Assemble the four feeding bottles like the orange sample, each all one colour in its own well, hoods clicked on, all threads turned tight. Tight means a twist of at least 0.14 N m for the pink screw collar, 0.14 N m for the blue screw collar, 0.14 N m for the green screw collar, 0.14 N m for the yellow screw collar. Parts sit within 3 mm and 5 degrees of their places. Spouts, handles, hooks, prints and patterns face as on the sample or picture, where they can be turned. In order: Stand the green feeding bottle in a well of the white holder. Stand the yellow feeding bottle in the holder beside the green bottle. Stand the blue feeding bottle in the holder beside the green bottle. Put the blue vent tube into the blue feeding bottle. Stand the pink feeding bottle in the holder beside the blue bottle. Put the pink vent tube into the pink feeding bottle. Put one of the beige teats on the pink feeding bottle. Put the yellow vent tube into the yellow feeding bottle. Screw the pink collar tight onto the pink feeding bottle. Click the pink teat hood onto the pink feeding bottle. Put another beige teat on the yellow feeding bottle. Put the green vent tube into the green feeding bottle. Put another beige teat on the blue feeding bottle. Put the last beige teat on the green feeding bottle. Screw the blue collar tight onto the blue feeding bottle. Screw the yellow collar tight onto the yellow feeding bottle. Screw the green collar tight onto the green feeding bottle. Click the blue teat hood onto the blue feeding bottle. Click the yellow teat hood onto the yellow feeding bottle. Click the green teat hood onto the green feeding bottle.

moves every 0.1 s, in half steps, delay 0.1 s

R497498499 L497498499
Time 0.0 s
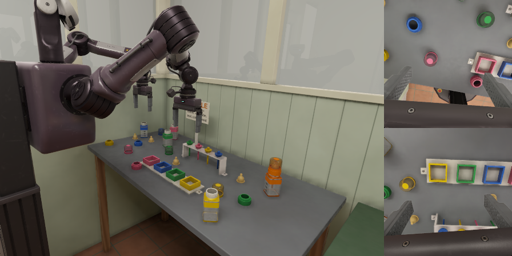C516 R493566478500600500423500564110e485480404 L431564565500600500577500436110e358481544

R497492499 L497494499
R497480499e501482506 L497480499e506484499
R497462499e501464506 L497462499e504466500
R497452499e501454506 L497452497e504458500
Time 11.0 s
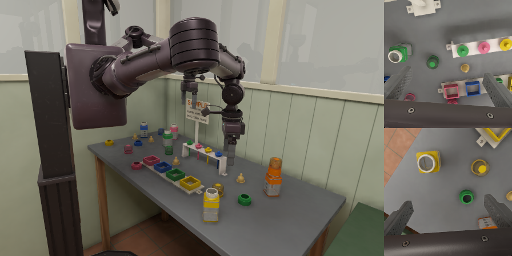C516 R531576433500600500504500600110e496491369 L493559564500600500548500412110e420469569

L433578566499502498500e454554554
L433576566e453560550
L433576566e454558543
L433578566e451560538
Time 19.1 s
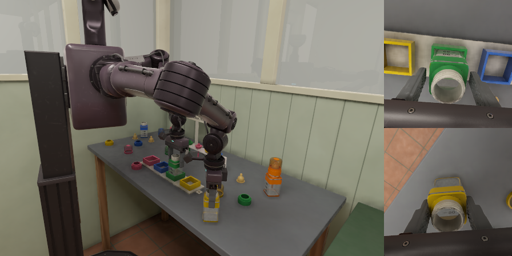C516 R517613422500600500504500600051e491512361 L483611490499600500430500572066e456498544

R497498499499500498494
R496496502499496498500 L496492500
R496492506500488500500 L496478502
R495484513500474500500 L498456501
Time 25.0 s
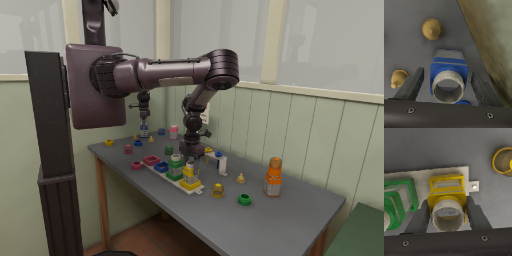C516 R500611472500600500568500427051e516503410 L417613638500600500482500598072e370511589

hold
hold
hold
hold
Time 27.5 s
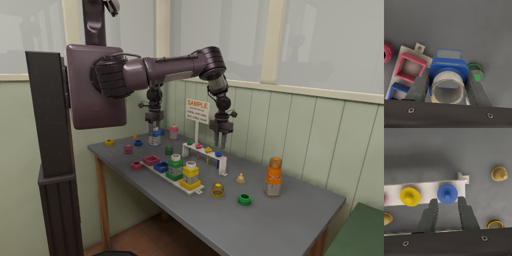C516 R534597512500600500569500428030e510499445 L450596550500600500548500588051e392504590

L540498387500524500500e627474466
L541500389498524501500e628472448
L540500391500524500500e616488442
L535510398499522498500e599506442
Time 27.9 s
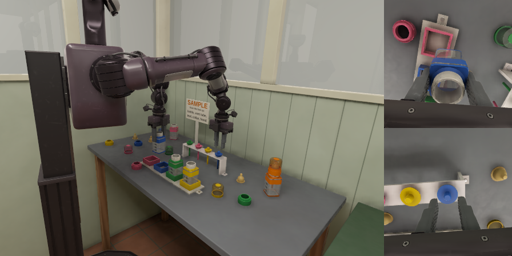C516 R534597512500600500569500428030e510499446 L459596525499600500563500577051e419499583

L529520414499518498500
L520524442499514498500
L510524465500508500500
L504514485500504500500
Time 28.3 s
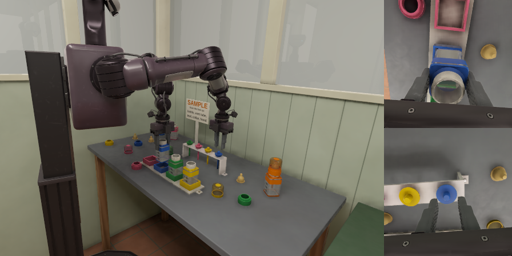C516 R534597511500600500569500428030e510499445 L465601509500600500573500569051e438501571

L500504496
hold
hold
hold
hold
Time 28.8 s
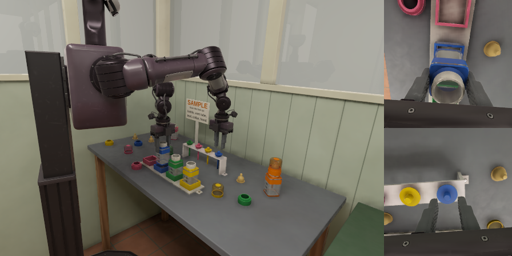C516 R534597511500600500569500428030e510499445 L466602508500600500573500568051e440503569

L498498501
L497498503
hold
hold
hold
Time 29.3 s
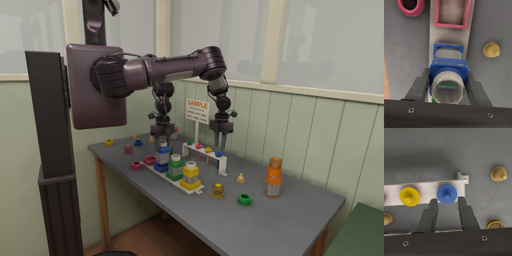C516 R534597511500600500569500428030e510499445 L465602508500600500573500568051e439503569

L497506499
L497514499
L498514496
R497500499 L499512498
R497508499 L497514499
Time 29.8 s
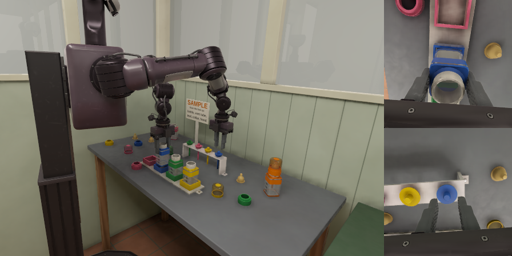C516 R534597511500600500569500428030e510499445 L465605508500600500573500568051e440504569

R496516500 L497516499
R496524500 L499518498
R497530499 L497520499
R497526499 L497518499
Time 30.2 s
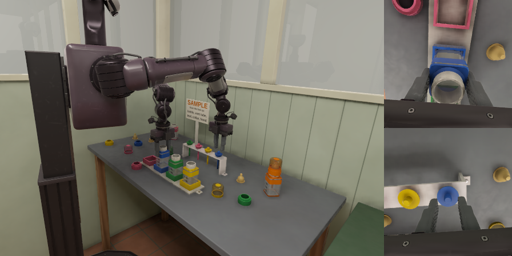C516 R534600512500600500569500428030e510501446 L465608508500600500573500568051e441507568

R497516499500500500479 L500512500500500500515
R497506499 L499506498
hold
L497500499
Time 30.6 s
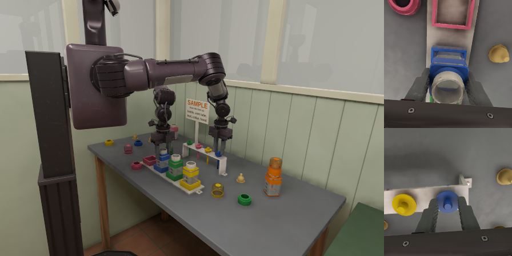C516 R534605512500600500569500428030e510504447 L466611508500600500573500568051e441508568

hold
hold
hold
hold
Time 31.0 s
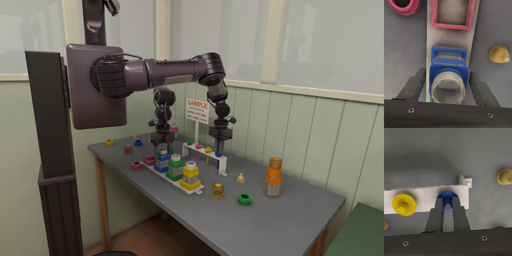C516 R534605512500600500569500428013e510504447 L466612508500600500573500568066e441509568

R497498499500500500496 L497496499
L497484499
R497496499 L499468498
R497486497 L498442501
R497470497 L498418505500498500500e481444511
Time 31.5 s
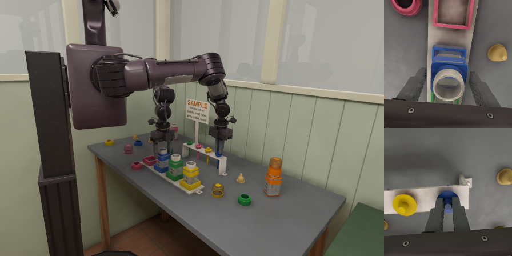C516 R534604512500600500569500428012e510504447 L465608508500600500573500568066e440507568

R497442499 L498402521500496500500e465412514
R497420499 L499396540500494500506e446410521
R495406498 L501406570500490500500e422420531
R486402498 L502426596500486500500e408448540
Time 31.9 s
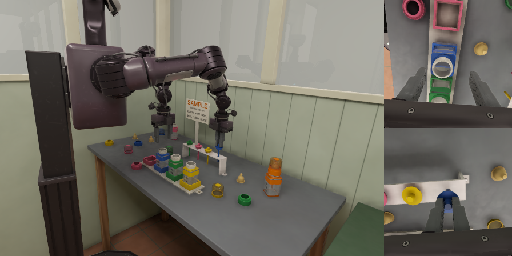C516 R534593512500600500569500428012e510497445 L466588513500600500572500570066e432490572

R468420497 L501454612500484500500e409480542
R444444497e487454491 L501476618501484502500e421500539
R418470494e491462489 L503490622501482502500e433510531
R397488490e497482488 L503498622500482500500e441514525
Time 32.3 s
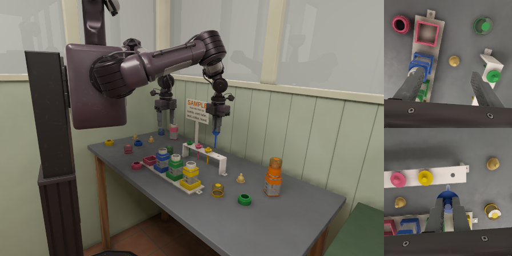C516 R527576512500600500569500428012e508486441 L466576537500600500563500578072e412483581

R384496492e493480494 L502500620502482499500
R381498491e489480505 L504500619502482499500
R379498490e491490513 L505498621503484501500
R379500492e491498519 L502498620503484501500
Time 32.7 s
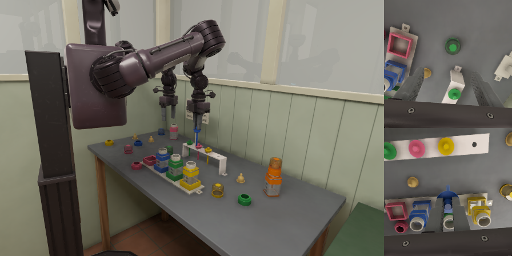C516 R502574510500600500569500428012e507480439 L467576564500600499552501586072e399486586

R382500492 L504498619502482499500
R386500491 L504498619502482499500
R404500491 L504498619502482499500
R428500491 L504500619503482501500
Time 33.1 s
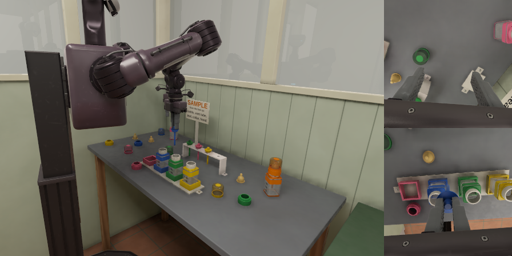C516 R476574509500600500569500428012e504480445 L468576591500600499540501592072e396489587

R455506494 L506498618503484501500
R479512497 L506498614502484499500
R494510496 L506504603502484499500
R498502496 L505512583502488499500
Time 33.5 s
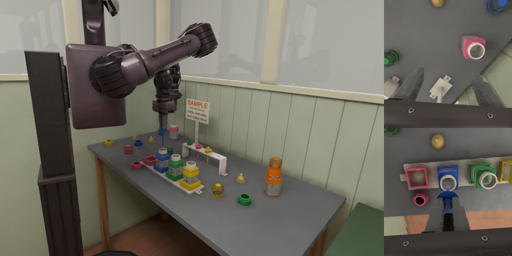C516 R465576508500600500569500428012e503481449 L469576618500600499527501596072e404490586

L504532556502492499500
R498498496 L501554530
L501570511502498499500
L500574500
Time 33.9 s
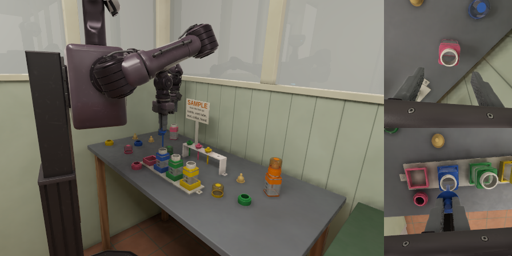C516 R465576508500600500569500428012e503482449 L470584633500600499521501598072e414497584

L499558494
L499534494
L498514496
hold
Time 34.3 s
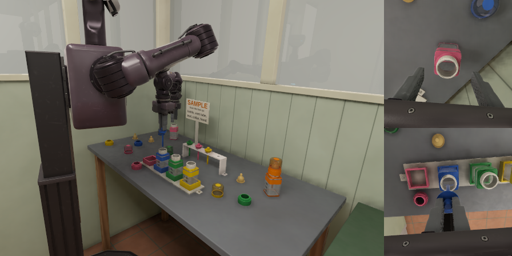C516 R465576508500600500569500428012e503482449 L470597633500600500520500598072e416503585

hold
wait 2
L497496495
L498496492
hold
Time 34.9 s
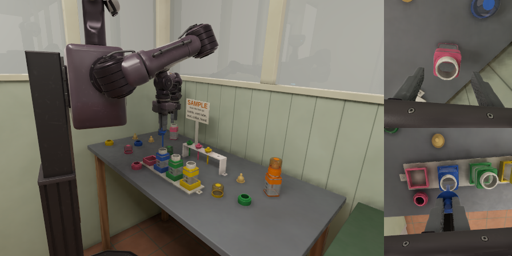C516 R465576508500600500569500428012e503482449 L470597633500600500520500598072e415504585

hold
hold
R498516496
R498534496
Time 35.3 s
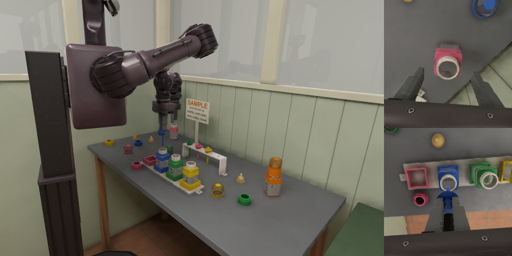C516 R465576508500600500569500428012e503482449 L470597633500600500520500598072e415504585

R498550496 L497510495e513522494
R500558496 L497526495e518534496
R500562496 L497540497e519534493
R499558498 L498548496e520532491
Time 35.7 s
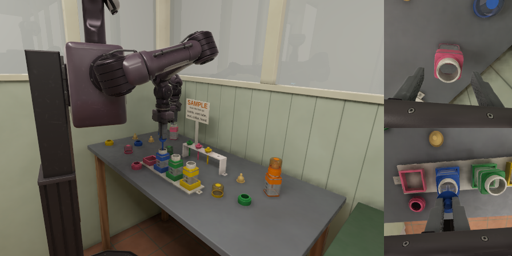C516 R465588508500600500569500428012e504487453 L470601633500600500520500598072e416507585

R498546496 L497548495e521538493
R499530498 L498536496e519536493
R499522498 L498526496e518530492
R498516496 L497518495e516526492
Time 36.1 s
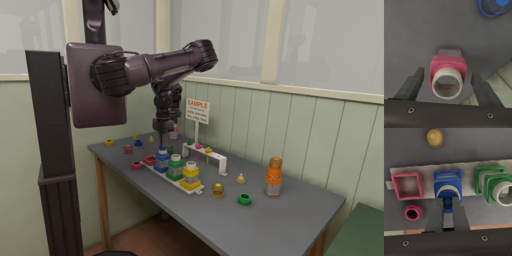C516 R465598508500600500569500428012e504493455 L470612633500600500520500598072e418513584

R498506496
L496500495
hold
R498500496500500500516 L497498495500500500475
hold
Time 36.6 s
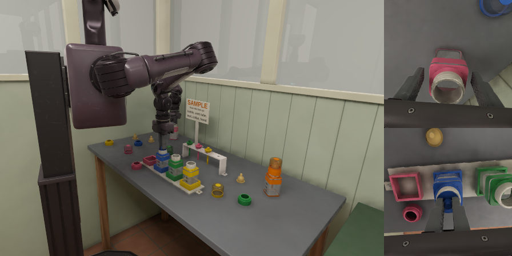C516 R465599508500600500569500428012e504494456 L470613633500600500520500598072e419516584

hold
hold
hold
hold
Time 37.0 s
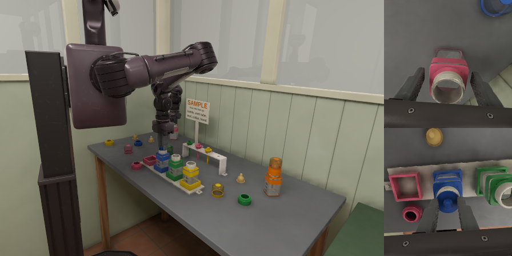C516 R465599508500600500569500428028e504495456 L470613633500600500520500598064e419516584

hold
hold
R501496497 L496494495500500500494
R501486497 L496482495
R499470498 L497466495
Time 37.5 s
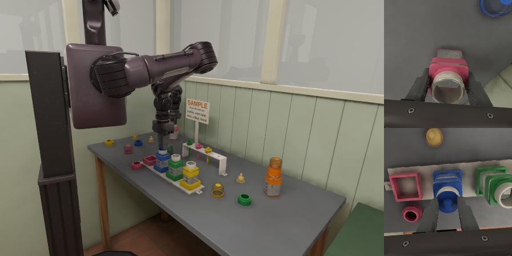C516 R465599508500600500569500428028e504494456 L470613633500600500520500598051e419516584

R497450497 L497440495
R498436496e492460488 L498414496
R498444496 L496398495
R499462498 L497394493
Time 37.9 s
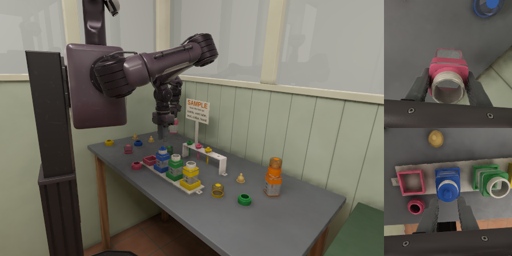C516 R465588508500600500569500428028e504488453 L470598633501600500520500598051e415509585

R499482498 L493406485
R501494497 L489428472
L478456448e456468509
L468484426e435476512
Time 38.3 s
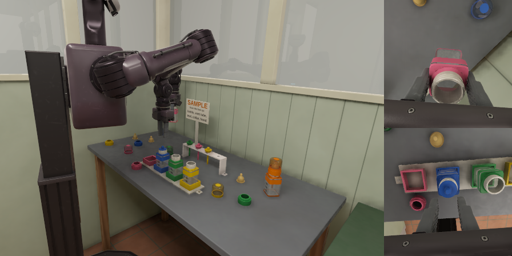C516 R465584508500600500569500428028e503485452 L469580629501600500520500598051e410498586

L463512414
L465534415
L475556437
L486568460
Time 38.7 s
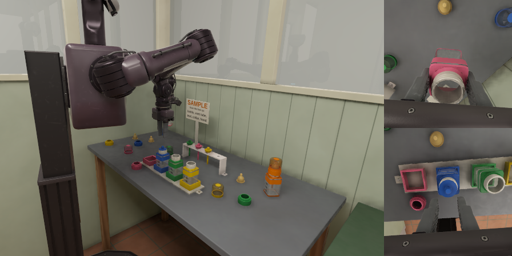C516 R465584508500600500569500428028e503485452 L461585612501600500520500598051e394497589

L493558481
L497534493
L498514496
hold
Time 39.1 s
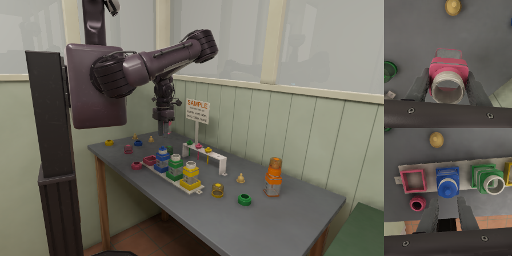C516 R465585508500600500569500428028e503485452 L460596609500600499520501598051e392502590

hold
hold
hold
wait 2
L499498498
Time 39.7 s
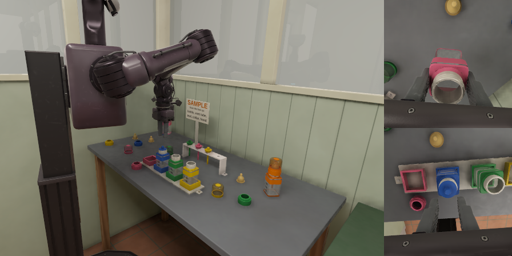C516 R465584508500600500569500428028e503485452 L460596609500600500520500598051e392502590

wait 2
B500500501
B497498510
B491495526
B485491543
R492496493501500497500 B481488555
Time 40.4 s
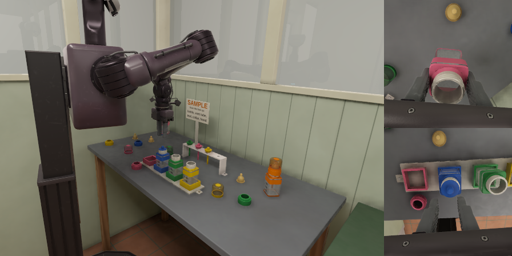C516 R463585509499600500572500430028e503485454 L455596610500600499517501599051e387502588

B479487562
R498498496 B479487562
B481488556
B486491545
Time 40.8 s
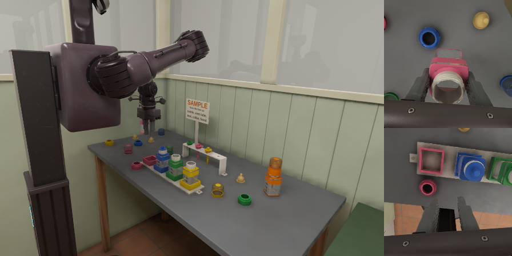C516 R447584510501600500583499444028e497485463 L420596607501600500499500600051e358502575

B491494530
B496498513
hold
hold
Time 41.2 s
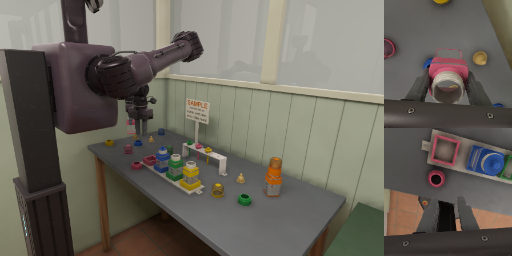C516 R439584510501600500588500453028e493485468 L404596604501600500489500599051e345502565

hold
hold
hold
R511500499 L506496484500492500500
